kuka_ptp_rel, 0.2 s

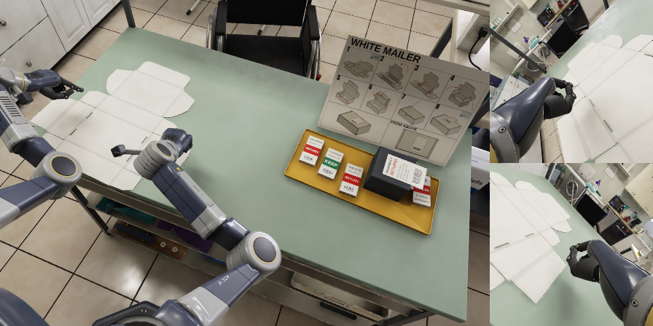R joints 13 64 -73 89 26 -77 53, 565 34 930, 15 3 -99, 96 25 15, 0, tips 33 78 94, 28 106 124, 5 40 64, -10 37 59, -22 38 55. L joints 7 62 55 73 -7 -95 -65, 592 431 948, 14 -4 -99, -97 21 -14, 0, tips 33 -78 95, 28 -107 124, 6 -40 64, -10 -38 59, -22 -37 55. Torso joints 550. Base. Camera 118 -330 1753, 51 17 -84, 38 -92 4

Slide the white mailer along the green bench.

R: PTP_REL {A1 -4.28, A2 -0.54, A3 -0.06, A4 -7.80, A5 -1.79, A6 5.72, A7 -0.47}
L: PTP_REL {A1 8.52, A2 2.31, A3 -0.50, A4 -11.31, A5 1.86, A6 3.71, A7 -4.38}
